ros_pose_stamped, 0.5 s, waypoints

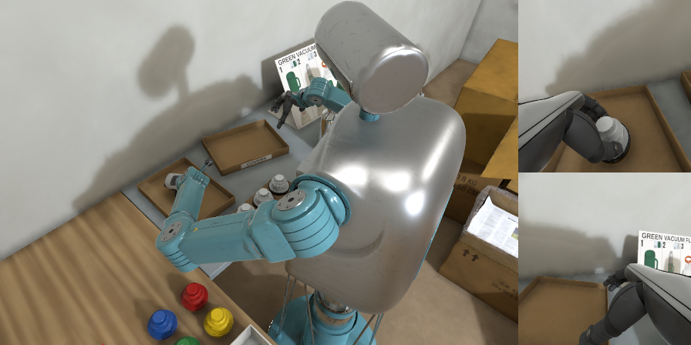R 450 -338 1015, 38 34 -86, 67 -74 0, 89, tips 15 -5 124, 21 99 125, 4 99 125. L 582 45 891, 14 -41 -90, -97 -26 -3, 42, tips 17 -17 124, 23 -74 125, 4 -75 124. Base. Camera -115 601 1796, 41 -59 -70, -83 -56 -1
right_pose: {position: {x: 0.4502, y: -0.3375, z: 1.0154}, orientation: {x: -0.900, y: -0.346, z: -0.245, w: 0.096}}
right_gripper: {position: 0.0885}
right_thumb: {thumb_x: 0.0153, thumb_y: -0.0048, thumb_z: 0.1243}
right_index: {index_x: 0.0214, index_y: 0.0988, index_z: 0.1254}
right_middle: {middle_x: 0.0041, middle_y: 0.0986, middle_z: 0.1254}
left_pose: {position: {x: 0.5824, y: 0.0450, z: 0.8913}, orientation: {x: 0.771, y: -0.598, z: 0.184, w: 0.121}}
left_gripper: {position: 0.0423}
left_thumb: {thumb_x: 0.0174, thumb_y: -0.0175, thumb_z: 0.1241}
left_index: {index_x: 0.0229, index_y: -0.0745, index_z: 0.1247}
left_middle: {middle_x: 0.0040, middle_y: -0.0750, middle_z: 0.1236}
base: {forward: 0.0000, left: 0.0000, turn_left: 0.000}

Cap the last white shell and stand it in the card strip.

right_pose: {position: {x: 0.4521, y: -0.3374, z: 1.0150}, orientation: {x: -0.901, y: -0.346, z: -0.245, w: 0.096}}
right_gripper: {position: 0.0890}
right_thumb: {thumb_x: 0.0154, thumb_y: -0.0049, thumb_z: 0.1243}
right_middle: {middle_x: 0.0041, middle_y: 0.0988, middle_z: 0.1254}
left_pose: {position: {x: 0.5793, y: 0.0462, z: 0.9221}, orientation: {x: 0.774, y: -0.596, z: 0.176, w: 0.122}}
left_gripper: {position: 0.0276}
left_thumb: {thumb_x: 0.0194, thumb_y: -0.0617, thumb_z: 0.1071}
left_index: {index_x: 0.0200, index_y: -0.0463, index_z: 0.1152}
left_middle: {middle_x: 0.0040, middle_y: -0.0596, middle_z: 0.1197}
base: {forward: 0.0000, left: -0.0001, turn_left: 0.000}
